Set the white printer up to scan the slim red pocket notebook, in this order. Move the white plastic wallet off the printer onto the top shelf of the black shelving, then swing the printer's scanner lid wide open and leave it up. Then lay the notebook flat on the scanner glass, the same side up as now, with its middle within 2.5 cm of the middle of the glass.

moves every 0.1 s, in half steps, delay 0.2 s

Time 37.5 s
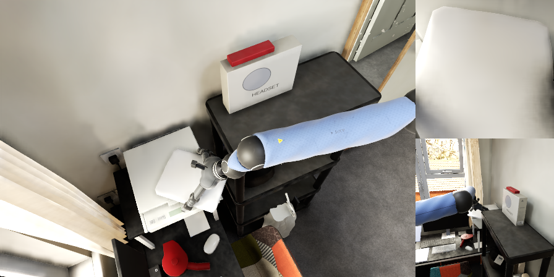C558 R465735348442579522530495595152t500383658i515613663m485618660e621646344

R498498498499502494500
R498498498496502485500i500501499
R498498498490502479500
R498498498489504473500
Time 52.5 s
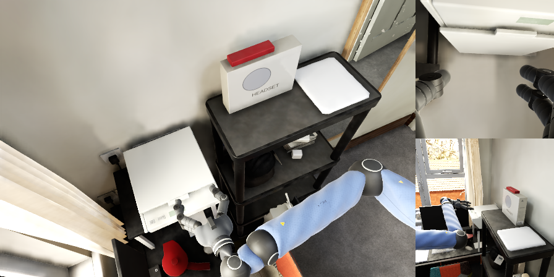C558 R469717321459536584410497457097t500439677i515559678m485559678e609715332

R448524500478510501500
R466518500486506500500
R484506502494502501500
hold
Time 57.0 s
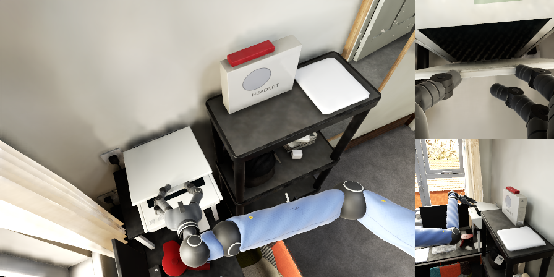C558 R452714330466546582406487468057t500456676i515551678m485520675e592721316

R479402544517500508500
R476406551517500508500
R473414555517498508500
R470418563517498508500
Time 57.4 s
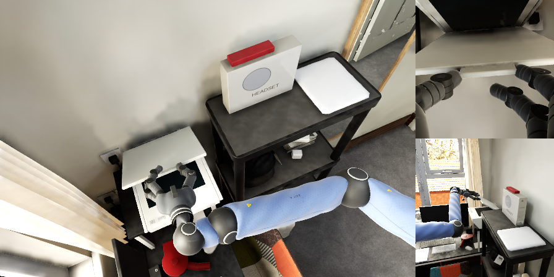C558 R448695339464536586407487467056t500456676i515551678m485518675e591707321

R470424569517498508500
R467434571517498508500
R467442571517498508500t500520496i500477497m500501500
R468450569515498506500
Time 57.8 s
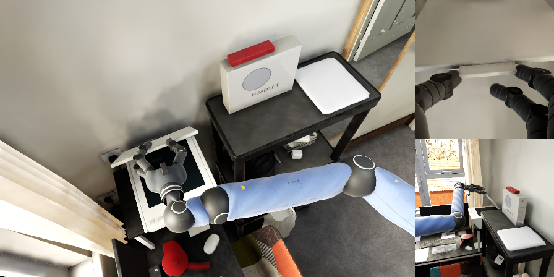C558 R443679353463524590407486465056t500456676i515551678m485518674e590693325

R470458565513498506500
R473466557513498506500
R479476544511500505500
R484482530508500503500
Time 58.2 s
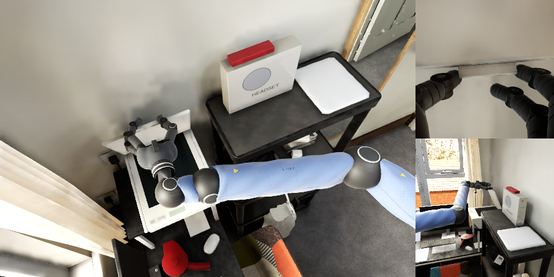C558 R436670368462514591408486463057t500456676i515551678m485519675e589681326

R488486517t500521496i500476497m500499500
R493490505502498502500
R498494496
hold
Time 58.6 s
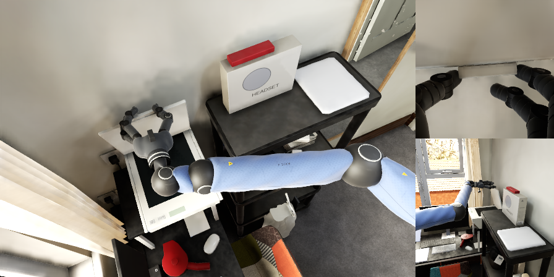C558 R433667375462510592408487463057t500456676i515551678m485519675e588677325

hold
Rt500515498i500479498m500504501
Rt500501504i500494503m500517506
Rt500477506i500511504m500537509
Rt500461502i500533501m500555505
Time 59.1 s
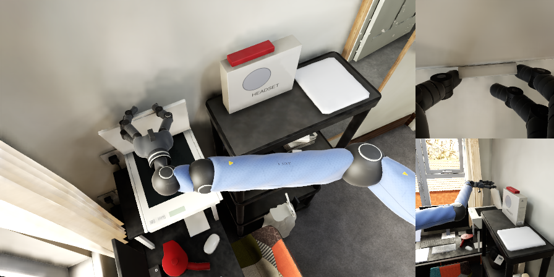C558 R433667375461509592408486462060t500454677i515551679m485523676e588676325

Rt500460497i500539497m500545501
Rt500473495m500532496
R502498498t500486495m500519495
Rt500492497m500513496
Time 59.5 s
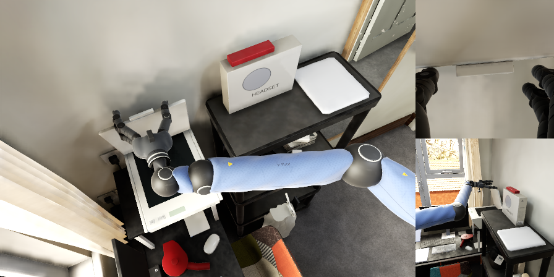C558 R433667374461509592408486462140t500416680i515583680m485575683e588676325

Rt500494497
R505492491t500494497
R511482477t500495497
R523464460500496502500t500500499
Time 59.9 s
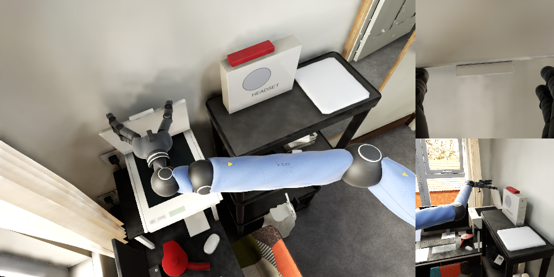C558 R433667374461509592408486462152t500407676i515590678m485590678e588676325

R539448446498490502500t500503502
R550450456496480502500t500504502
R551466476496470502500
R553480498496464503500e585584550
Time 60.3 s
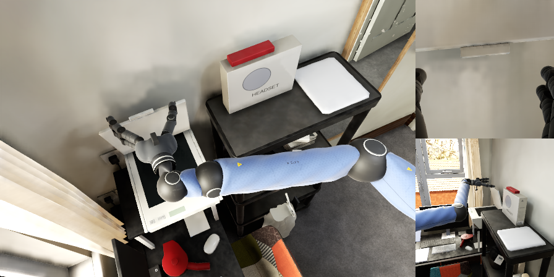C558 R438660366456510589411485458152t500406675i515590678m485590678e592676329

R550484506496460503500e584602540
R548486506496460503500e574608525
R548486504496460503500e563608512
R552484504494460503500e552604500
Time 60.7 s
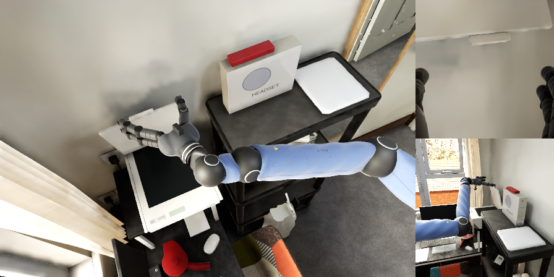C558 R448656365435512575424482437152t500408676i515590678m485591678e608691338

R559480509492460501500
R572476519490464499500
R587472531487472492500
R594468540486484486500e503494504
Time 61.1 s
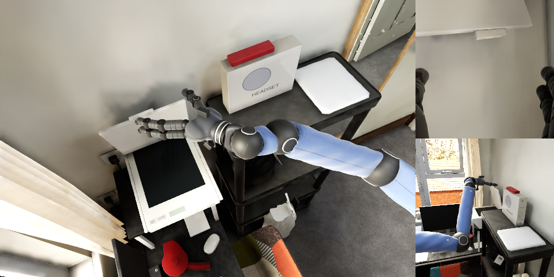C558 R461652367415515551447477419152t500408676i515590678m485591678e620716338

R595464544486496480500e496454516
R593464547487508474500e491422523
R587464547487520472500
R573466543487524472500
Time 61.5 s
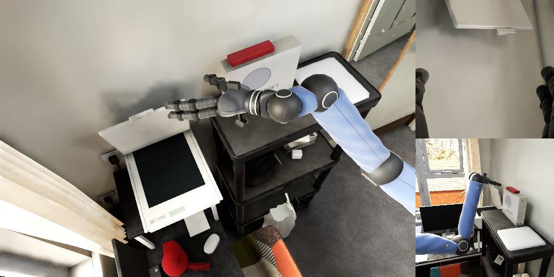C558 R479647375415526545449475418152t500408676i515590678m485591678e621714339

R553472531491520477500e514376534
R539478525492516481500e566356554
R537482525492514485500e590348555
R540482523492514487500e588348543
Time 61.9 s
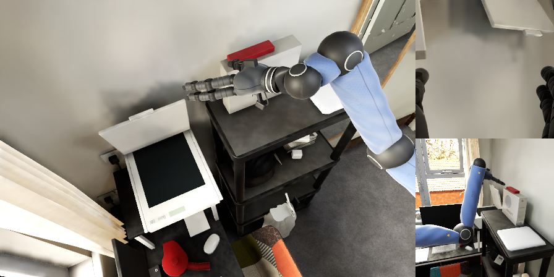C558 R493642384426542553435478427152t500408676i515590678m485591678e620694344

R540484523492514485500e580350526
R539480525490514483500e569342510
R539482527488514482500e557352499
R541480529488516484500e548354488
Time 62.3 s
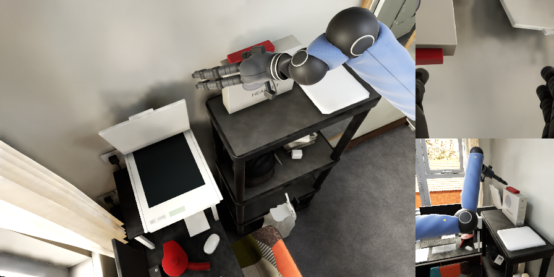C558 R502639391438552559425482437152t500408676i515590678m485591678e642655354

R543484529488518484500e537358476
R544484534486520482500e525362463
R548482538484522482500e508362453
R548482540480524481500e493368443
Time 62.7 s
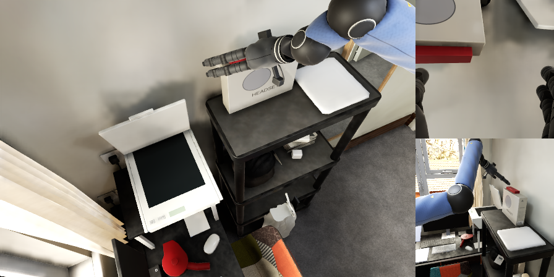C558 R510637397450561561417485447152t500408676i515590678m485591678e649633351

R548484540480526481500e478380435
R548484540482526482500e462394431
R537488531486522486500e457422440
R528488521489516489500e461450455
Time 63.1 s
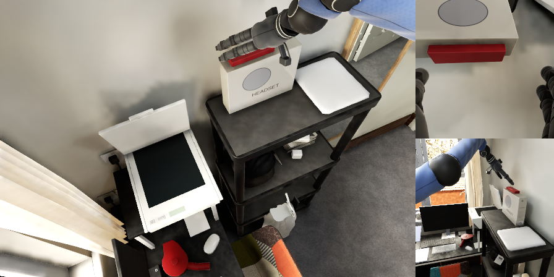C558 R521635406469574559407490464152t500408676i515590678m485591678e649605340

R515492512493510493500e469476472
hold
hold
R499498494
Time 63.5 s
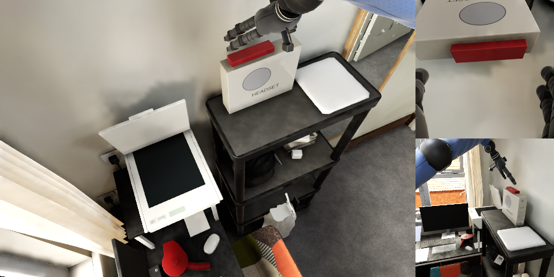C558 R527634411480580556404494474152t500408676i515590678m485591678e643592330

hold
hold
hold
R495498493
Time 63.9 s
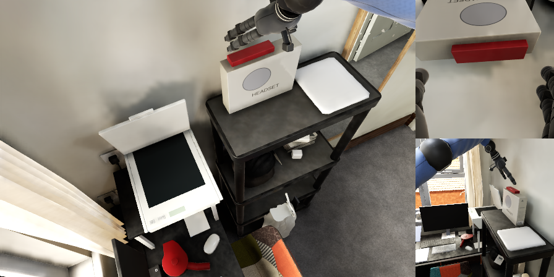C558 R527634411480580556404494474152t500408676i515590678m485591678e643592330

R495498493
hold
R499496494
hold
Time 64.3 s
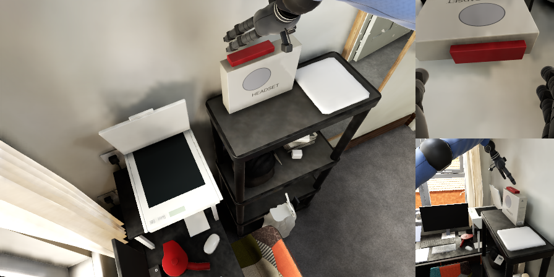C558 R526634411480580556404494474152t500408676i515590678m485591678e642592329

R498496496
R496504500500498500500e494504501
R491516507e494500497
R486534516502496500500e494498497
R479550526502492500500e492502499
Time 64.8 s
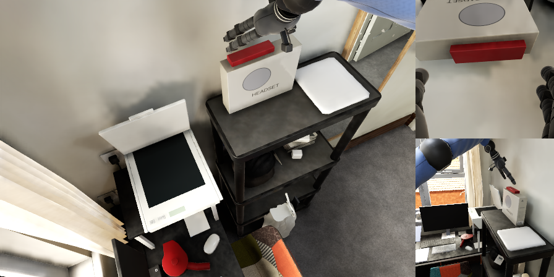C558 R526634411480580556404494474152t500408676i515590678m485591678e642591329

R479558528500492500500e490504499
R483556524500494500500e489514507
R488546517e492522513
R493536511
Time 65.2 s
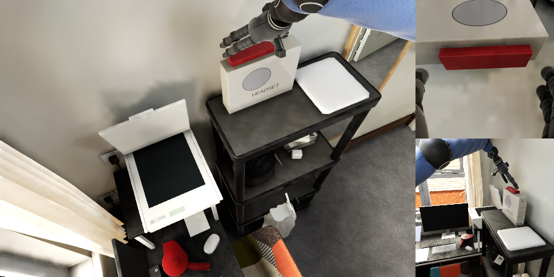C558 R523644416478580556405494470152t500408676i515590678m485591678e641590328

R495518505
R496506498
hold
hold
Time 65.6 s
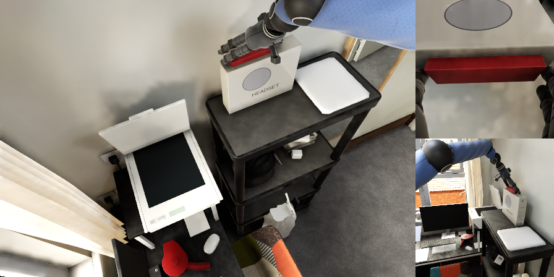C558 R521652420477580555405494469152t500408676i515590678m485591678e641593330

hold
hold
R500498498
R500498498
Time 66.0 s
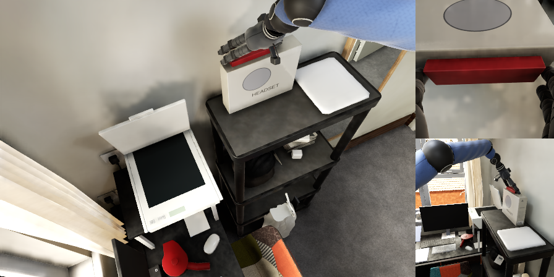C558 R521652420477580556405494469152t500408676i515590678m485591678e641593330

R500498498
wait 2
Rt500501500i500499500m500499500
Rt500510500i500491500m500491500
Rt500513500i500488500m500488500
Rt500503501i500499500m500499500
